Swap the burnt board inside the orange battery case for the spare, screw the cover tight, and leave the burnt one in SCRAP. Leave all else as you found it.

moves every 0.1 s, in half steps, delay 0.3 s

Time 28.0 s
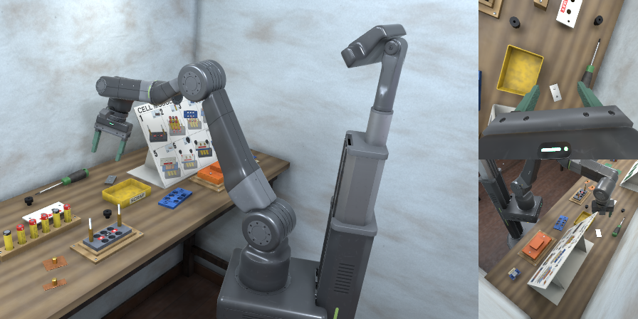C524 R399660594476595479405482526076e480578548

R470524509494512498500
R486518503
R496508500
R499500497500500500500
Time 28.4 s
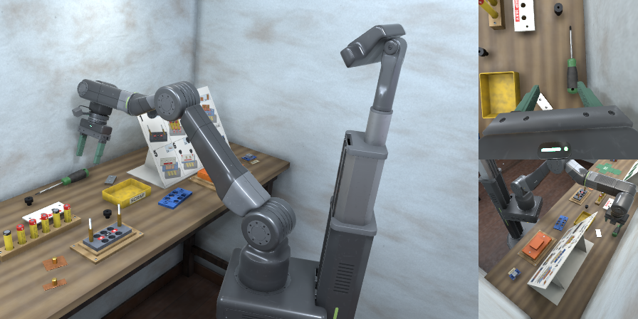C524 R384667601479593470416499554076e464596558

R501498498
hold
hold
hold
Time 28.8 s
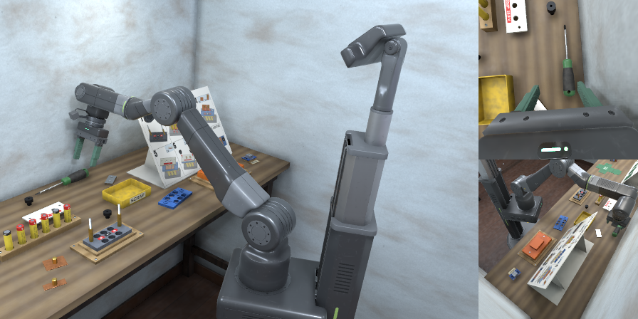C524 R381671602479593469418500557076e463599559

R503496497
R504494495
hold
hold
hold
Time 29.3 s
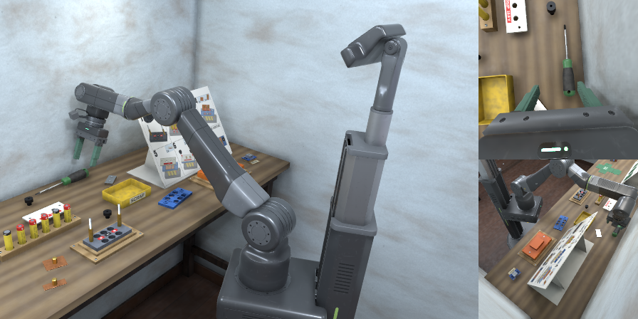C524 R381671602479593469418500557076e463599559

R498506499500502500500
R493514501500504500500
R488528502500506500500
R488540502502506501500
R492544499502504501500
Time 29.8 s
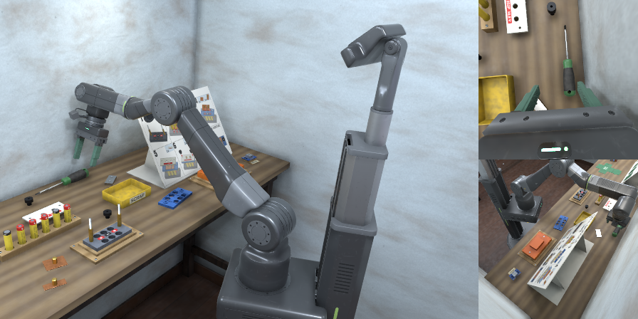C524 R381671602479593469418500557076e463599559

R496542498
R500538500500502500500
R503528499
R503516497
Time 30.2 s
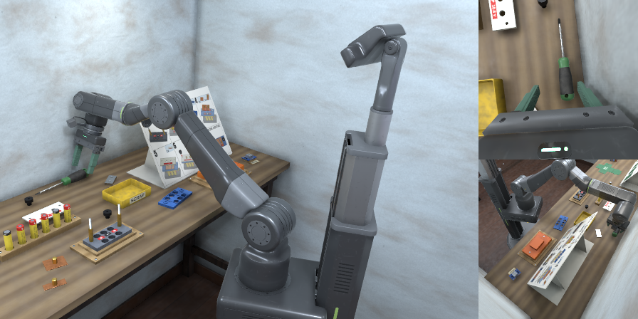C524 R378679602478593470420500560076e460602560

R501506498
R501502498
hold
hold
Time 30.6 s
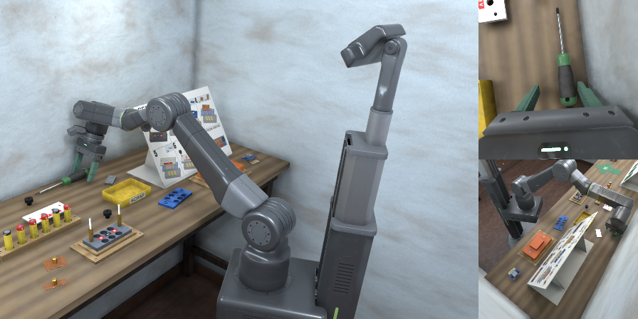C524 R378686602477593470421500561076e459604561

R501496498500500500460
R501496498500500500460
R501498498500500500460
hold
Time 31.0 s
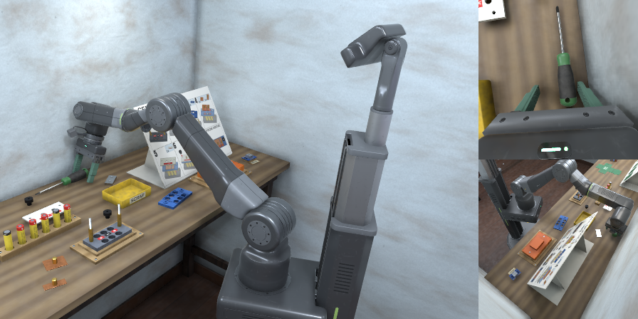C524 R378687602477593470421500561076e459605561

R503498499500500500460
R503498499500500500475
hold
hold
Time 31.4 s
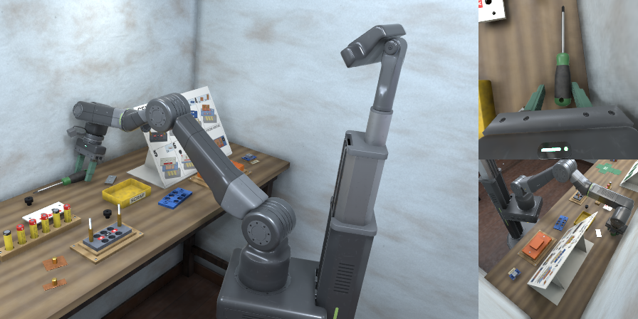C524 R378687602477593470421500561042e459605561

hold
R502500496
hold
R502500496502500501493
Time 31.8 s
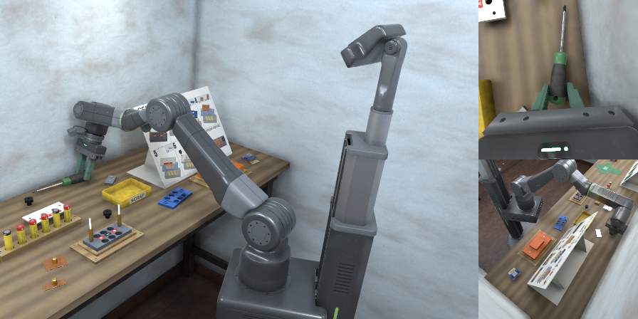C524 R378686603477593470421500561034e459605561

hold
hold
hold
R502500496498498499510
R502500496500498500509
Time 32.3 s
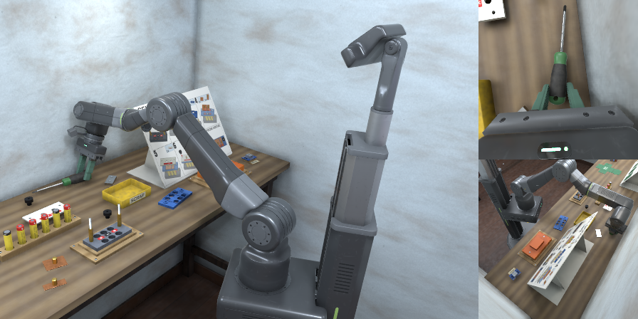C524 R378686602477593471421499561034e459604561

R501500498500500500500
hold
R501498498500506500500
R500496496500514500500
R498496495500520500500
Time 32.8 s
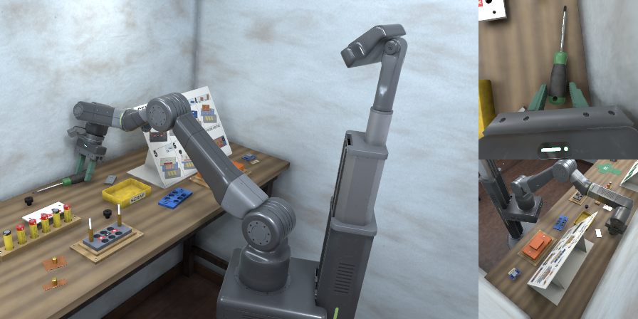C524 R378687602477593470420500561044e459605561

R498498495500522500500
R500498496502516501500
hold
R501496498500502500500
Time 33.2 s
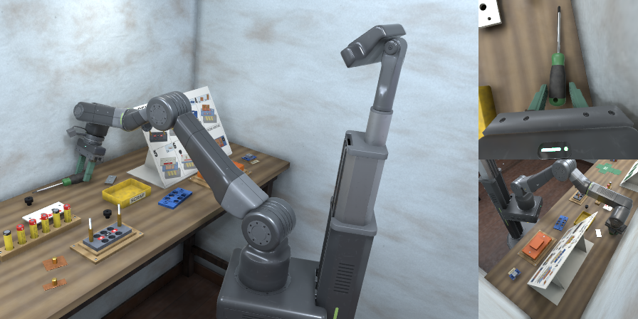C524 R378687602475593472425500566043e460603560

hold
R503498499500500500485
hold
hold
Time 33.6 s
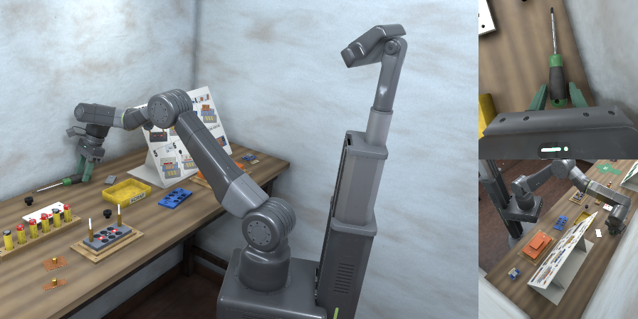C524 R377687602473593475432500573043e461601559

R501498498
hold
R501498498500500500494
hold
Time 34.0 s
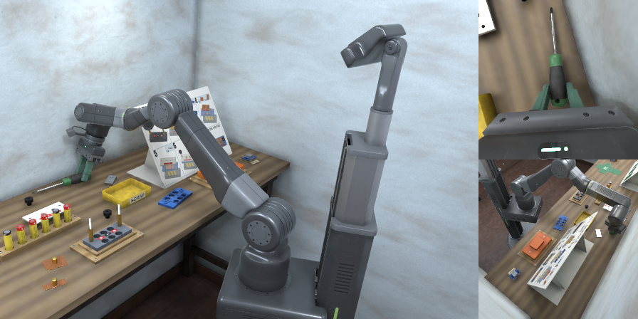C524 R377687602473593474432500573033e461601559

hold
R502490494
R503478493
R508460486
R515448480503498499500
R530438474506494496500
R547432470509490493500
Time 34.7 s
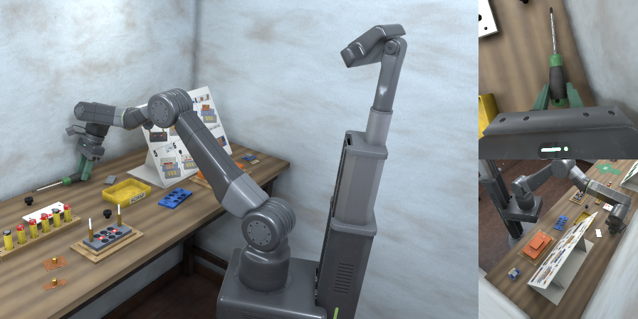C524 R378685601473593474432500573033e461600558

R568430465513488488500
R585434461518486483500
R596440461518484483500
R603448464518486483500
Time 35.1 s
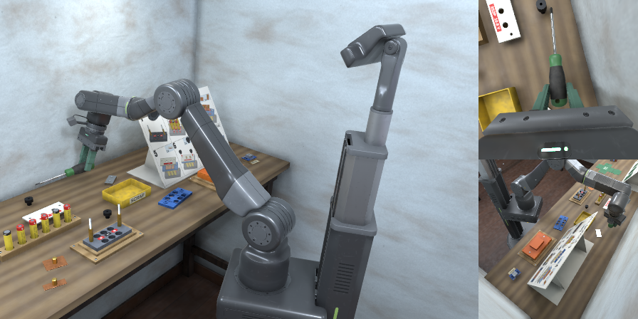C524 R384672596476595477429499570033e467590552

R609456467518490483500
R611462468517492485500
R614464471519494486500
R616466476519494486500
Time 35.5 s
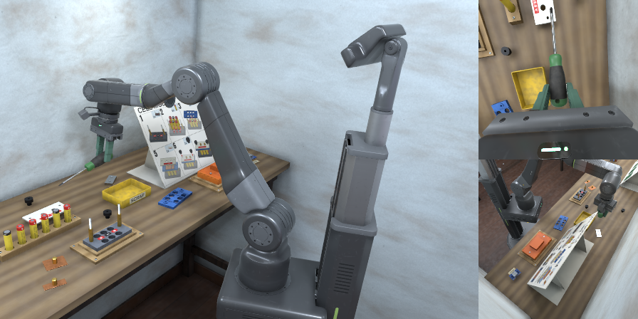C524 R404659588490599489422499562033e482575541

R616470487517496485500
R614472501517498485500
R616474517519498486500
R614478532518498488500
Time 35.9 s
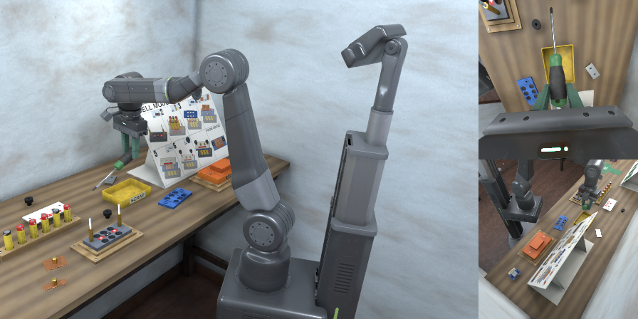C524 R429651582500600503418499558033e501563530

R611482546515500489500
R604484558513502490500
R592488570509500493500
R583492582507500494500
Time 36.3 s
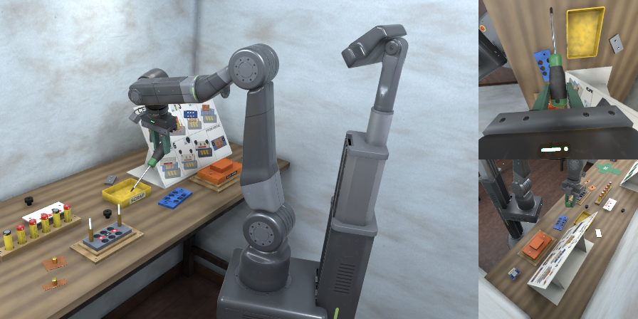C524 R451646584509599514417499556033e518558523

R578494590
R573496595
R570498598
R569498600
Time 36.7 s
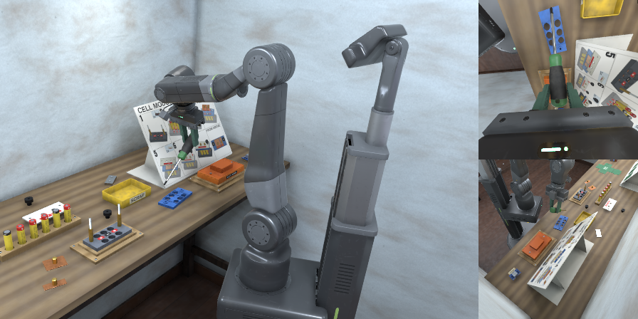C524 R473643597515596522417500556033e525557522

R569498600
R570498598
R572498599
R572498599
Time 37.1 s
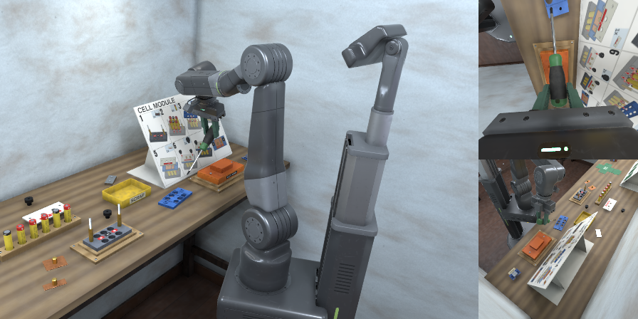C524 R491643621516596523417500556033e523558530

R572498599
R570498598
R570498598
R571498596
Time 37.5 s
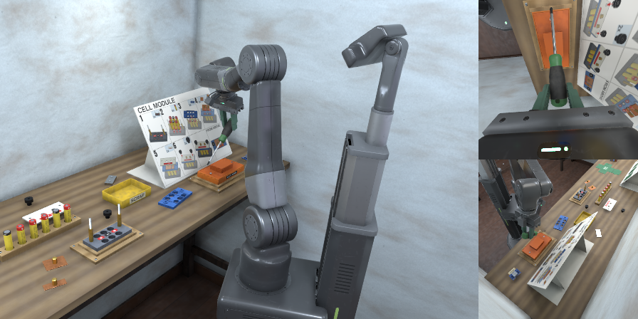C524 R507642642516596523417500556033e522561543

R566502587
R558508576
R540522555
R524534531
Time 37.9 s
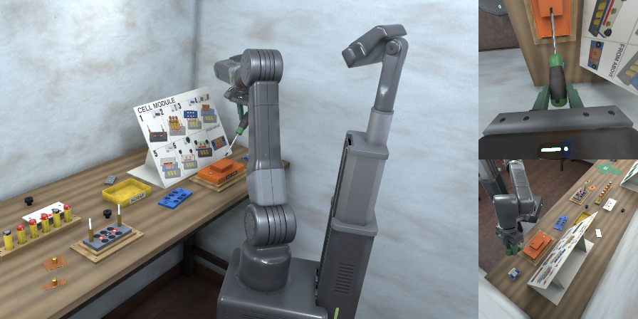C524 R522642664516596523417500556033e523567560

R509540510
R498540495
R493532491
R495520491
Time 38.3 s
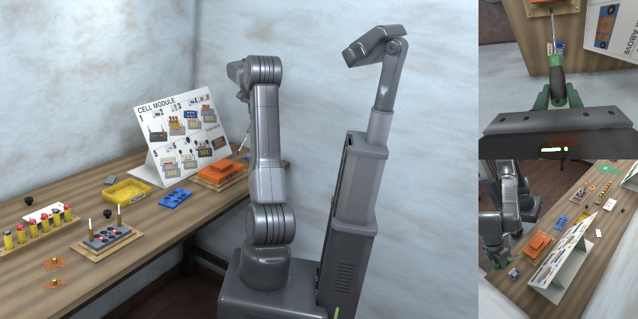C524 R532647677516596523417500556033e524574572

R498510495
hold
hold
hold
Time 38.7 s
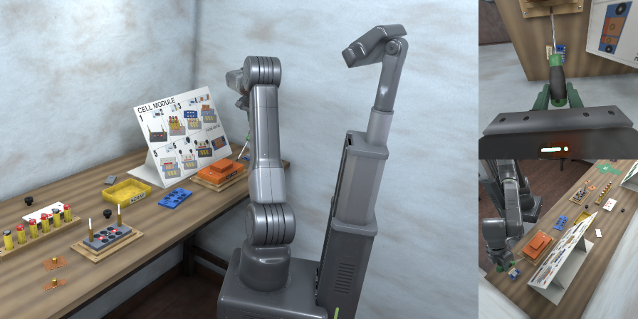C524 R531655676516596523417500556033e524574573

hold
hold
R499498497
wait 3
R494496489
R488490478497500501500
R481478468493500506500
R475466462490500509500
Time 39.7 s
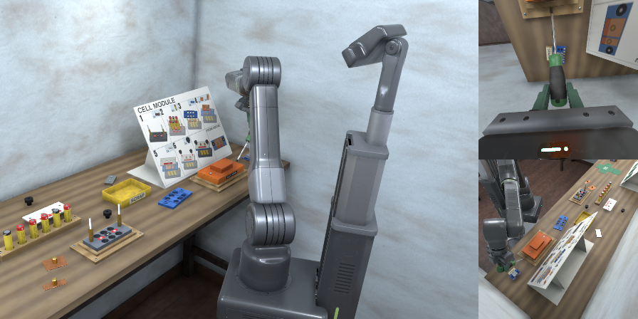C524 R531655676516596523417500556033e524574573

R471462456485500509500
R471464456485500509500
R470470453485500509500
R468472450485500509500
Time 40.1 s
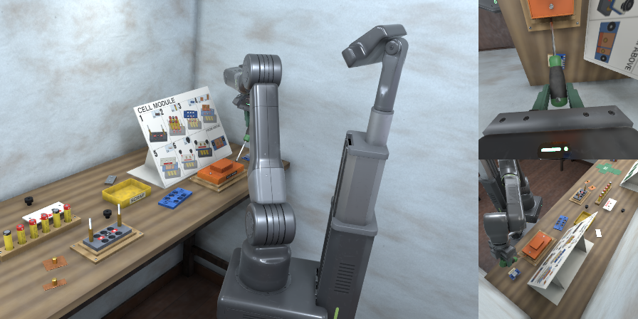C524 R527651670513597519417500556033e524571569

R470476451485500509500
R470482453487500510500
R472488458490500509500
R477490462491500505500
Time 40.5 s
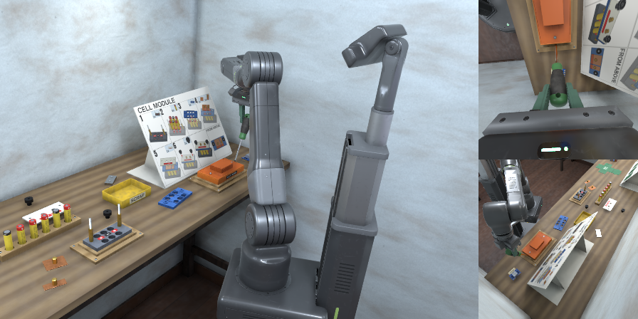C524 R520644660506599509417500556032e523569563

R482494469492500503500
R486496477
R490498483
R492498488
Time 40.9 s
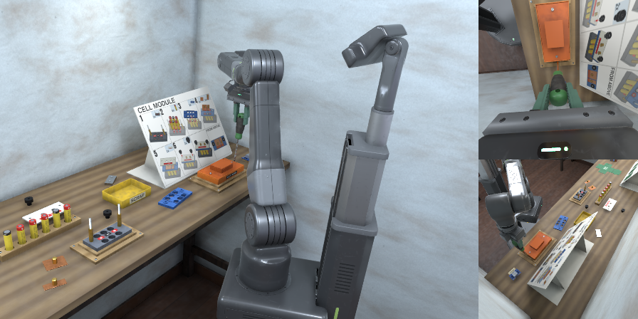C524 R514641651501600502417500556032e523566559

hold
hold
R501498498499500502490
hold
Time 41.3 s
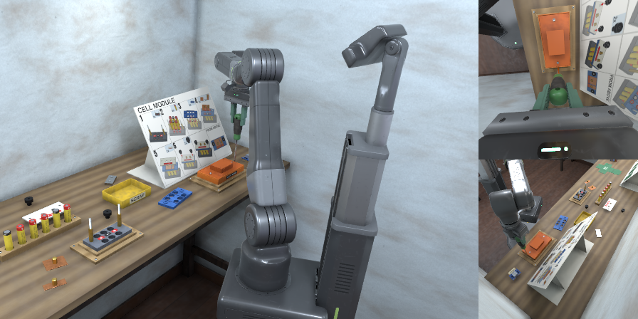C524 R512641647501600500417500556032e523565557

hold
hold
hold
hold
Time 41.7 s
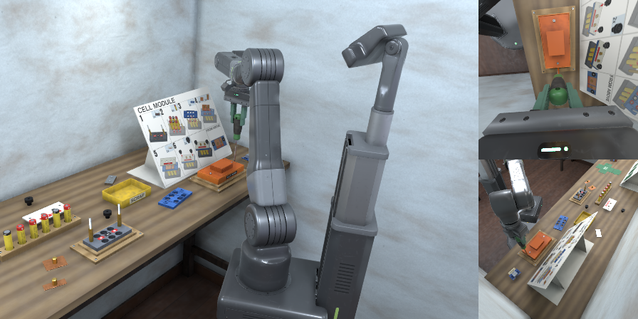C524 R512641647500600500417500556031e523565557

hold
R501494498
R502488501
R503478503
R505470504
R504470502
R501476498
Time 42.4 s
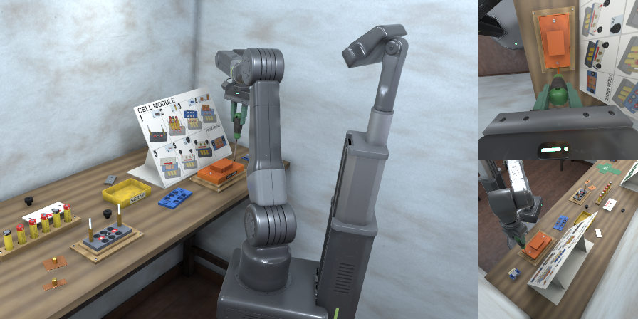C524 R512639648500600500417500556031e523566557

R499488497
hold
hold
R499498497502516501500
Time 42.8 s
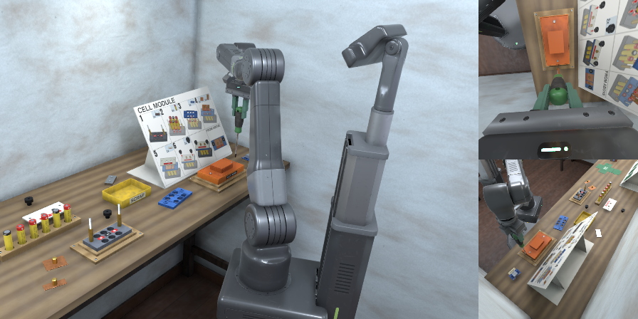C524 R512634648500600500417500556031e523565557

R498498495502538501500
R497498490500566500500
R496498490500590500500
R494500489500602500500
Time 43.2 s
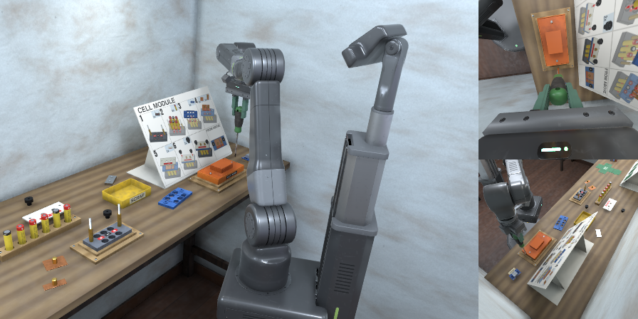C524 R512634648500600500423499564031e523565557

R495500487500608500500
R495500487500612500500
R494500489500612500500
R494502489500608500500
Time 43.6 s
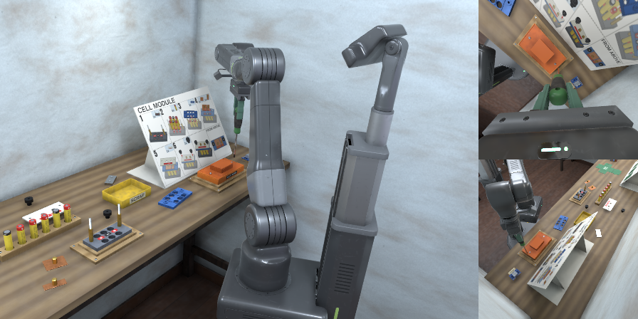C524 R511634646500600500481500598031e523565555

R494502489500600500500
R496500490500576500500
R497498492500550500500
R498498495500524500500
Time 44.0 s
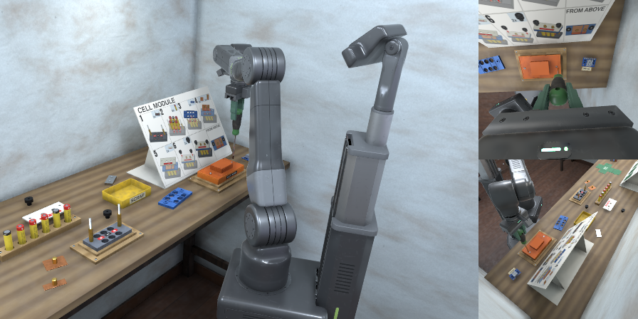C524 R510635644500600500561500579031e523564553

hold
hold
R500506500502502501500
R500514500
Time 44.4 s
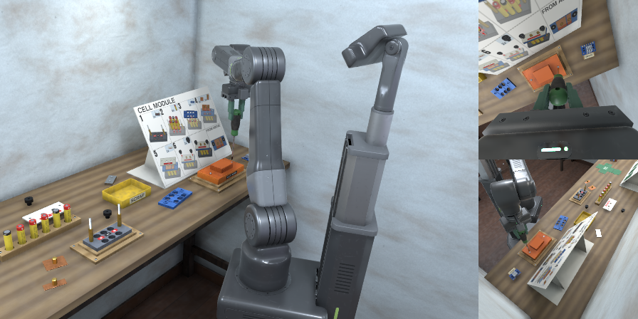C524 R509635643500600500583500556031e523564552

R501514498
R501508498
R501504498
R501506498500492500500
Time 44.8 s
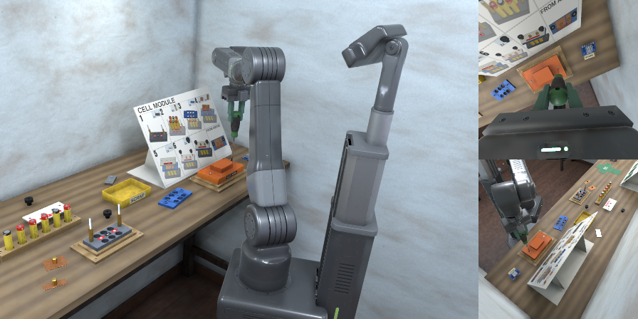C524 R509637643500600500583500556031e523564552

R500506500501454498500
R500506500501414498500
R501506498503396499500
R501504498503392499500
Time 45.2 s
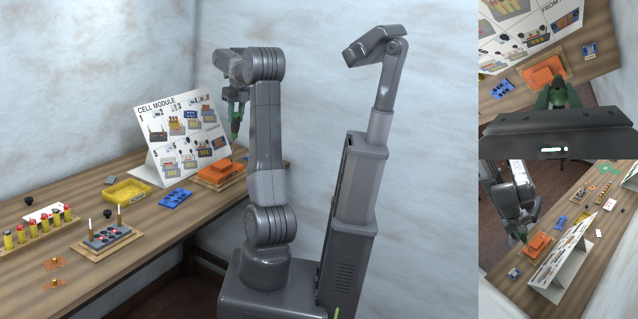C524 R509638643499600500579500561031e523564553

R500504500501392498500
R500504500501392498500
R501502498503392499500
R501502498503392499500
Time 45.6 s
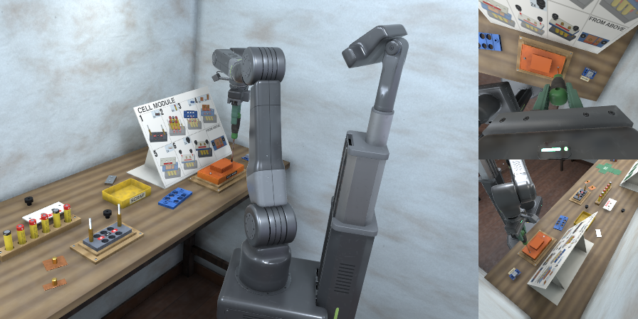C524 R509638643500600500513500599031e523564553

R500504500503392499500
R500504500503392499500
R500504500503392499500
R500502500503392499500
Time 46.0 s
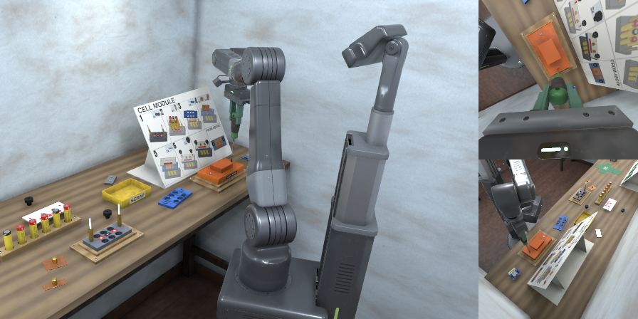C524 R509638643500600500436500577031e523564553

R500504500503392499500
R500504500503392499500
R500504500503392499500
R498502499503392499500
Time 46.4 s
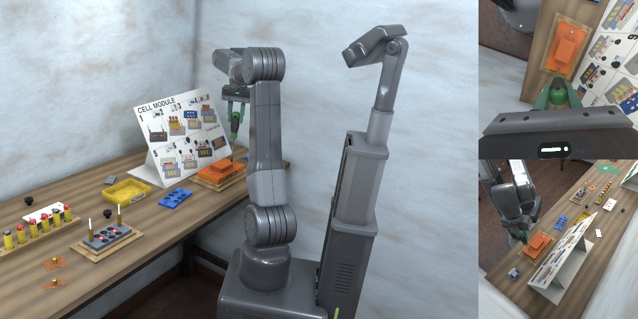C524 R509638643500600500400500506031e523564553

R498504499503392499500
R498504499503392499500
R500504500502392501500
R500502500502390501500
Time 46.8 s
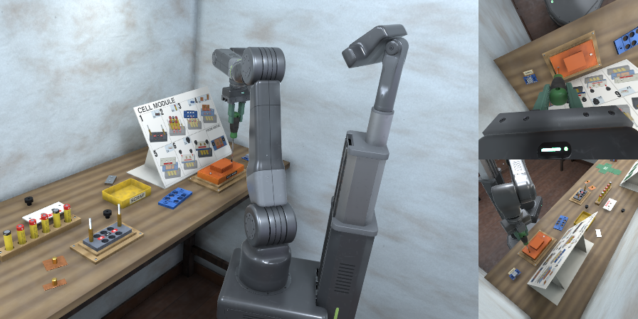C524 R509638643500600500428500431031e523564553

R498504499503390499500
R499504497503392499500
R499504497502392501500
R501502498502392501500
